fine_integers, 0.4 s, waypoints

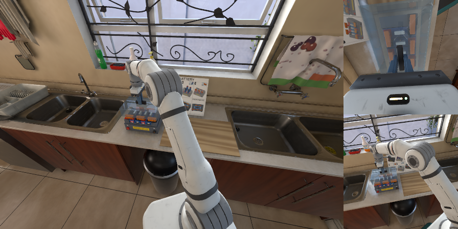R 687 158 216, 0 0 -100, -91 41 0, 16. Base. Camera 6 128 673, 73 -19 -66, -26 -97 0
68657,15848,21642,16998,-26405,7,1558,0,0,0

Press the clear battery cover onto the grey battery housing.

68759,15967,18136,17002,-26407,12,11,21,-2,0
